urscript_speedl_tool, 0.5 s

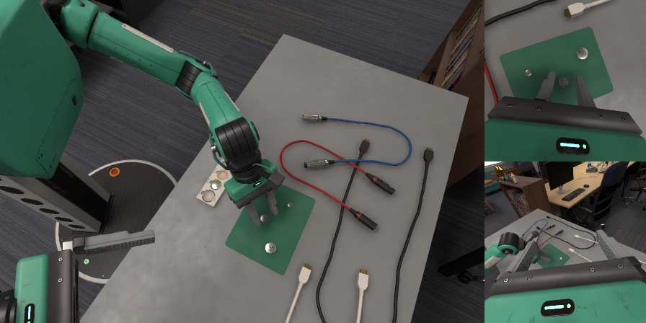R -108 356 32, 92 30 26, 29 -3 -96, 110. L 37 667 221, 29 85 -44, -84 0 -55, 37. Camera 703, -2 88 47, 100 2 0

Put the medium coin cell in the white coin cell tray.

speedl(in_tool([0.000, 0.000, 0.000, 0.00, 0.00, 0.00]), a=5) # right
rq_move(0) # right
speedl(in_tool([-0.008, 0.000, 0.020, 0.00, -0.01, 0.00]), a=5) # left
rq_move(188) # left
